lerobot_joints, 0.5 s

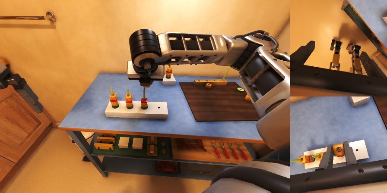R joints 94 47 -85 125 -120 105 101, 454 -211 1002, 53 -30 -79, -49 -87 0, 25. L joints 110 44 -88 107 -71 101 -115, 397 170 1054, 0 0 -100, 0 -100 0, 110. Torso joints 367. Camera 116 -37 1249, 68 -34 -65, -44 -90 0
{"right_j1.pos": 94.4, "right_j2.pos": 46.8, "right_j3.pos": -84.8, "right_j4.pos": 125.1, "right_j5.pos": -119.8, "right_j6.pos": 105.0, "right_j7.pos": 101.2, "right_grip.pos": 23, "left_j1.pos": 110.3, "left_j2.pos": 44.5, "left_j3.pos": -87.5, "left_j4.pos": 107.4, "left_j5.pos": -70.9, "left_j6.pos": 101.4, "left_j7.pos": -114.8, "left_grip.pos": 100, "t1.pos": 366.8}

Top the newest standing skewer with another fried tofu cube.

{"right_j1.pos": 95.7, "right_j2.pos": 45.3, "right_j3.pos": -86.8, "right_j4.pos": 124.2, "right_j5.pos": -119.5, "right_j6.pos": 104.1, "right_j7.pos": 102.4, "right_grip.pos": 22, "left_j1.pos": 110.0, "left_j2.pos": 44.6, "left_j3.pos": -87.6, "left_j4.pos": 107.6, "left_j5.pos": -71.1, "left_j6.pos": 101.1, "left_j7.pos": -114.8, "left_grip.pos": 100, "t1.pos": 368.6}
